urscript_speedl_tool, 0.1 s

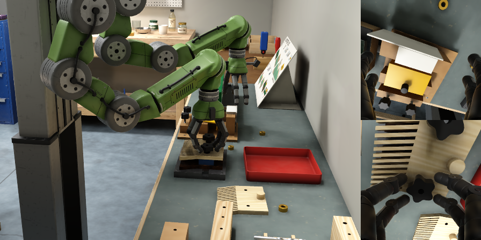R 88 533 1326, 0 100 0, 98 0 21, 36, tips 18 -26 147, 18 26 146, -18 26 146, -18 -25 147. L 210 476 1689, 0 100 0, 20 0 -98, 126, tips 18 74 147, 18 -74 147, -18 -74 147, -18 74 147. Base. Camera 620, 0 32 95, 100 -1 0

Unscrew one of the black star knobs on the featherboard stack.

speedl(in_tool([0.000, 0.000, 0.000, 0.00, 0.00, 0.00]), a=5) # right
rq_move(181) # right
set_thumb([0.000, 0.000, 0.000]) # right
set_index([0.000, 0.000, 0.000]) # right
set_middle([0.000, 0.000, 0.000]) # right
set_ring([0.000, 0.000, 0.000]) # right
speedl(in_tool([0.000, 0.000, 0.000, 0.00, 0.00, 0.00]), a=5) # left
rq_move(0) # left
set_thumb([0.000, 0.000, 0.000]) # left
set_index([0.000, 0.000, 0.000]) # left
set_middle([0.000, 0.000, 0.000]) # left
set_ring([0.000, 0.000, 0.000]) # left
set_base([0.000, 0.000, 0.00])
